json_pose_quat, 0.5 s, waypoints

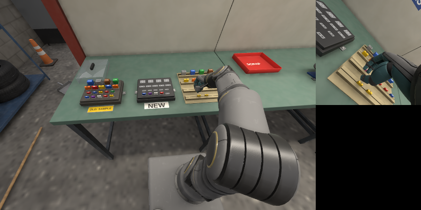R 449 -94 70, 11 0 -99, 99 0 11, 14, tips 13 26 104, 20 53 105, 5 52 105. Base. Camera 14 152 504, 62 -5 -78, -8 -100 0
{"arm": {"position": [0.449, -0.094, 0.070], "rotation": [0.039, 0.705, 0.707, 0.039], "gripper": 0.014, "thumb": [0.013, 0.026, 0.104], "index": [0.020, 0.053, 0.105], "middle": [0.005, 0.052, 0.105]}, "base": [0.000, 0.000, 0.000]}

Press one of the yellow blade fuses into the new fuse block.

{"arm": {"position": [0.446, -0.115, 0.030], "rotation": [0.035, 0.707, 0.706, 0.037], "index": [0.021, 0.052, 0.105], "middle": [0.005, 0.053, 0.105]}}
